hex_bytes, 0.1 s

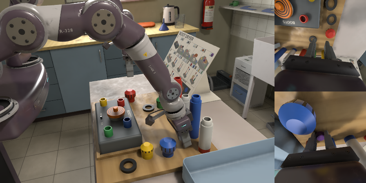R 132 500 575, 27 96 8, -27 0 96, 29. L -56 346 852, 0 100 0, -12 0 99, 30. Base. Camera 538, -3 46 89, 100 7 0

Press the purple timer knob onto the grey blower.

7F182D76280680681ACE7800800800800800800AD8800800800
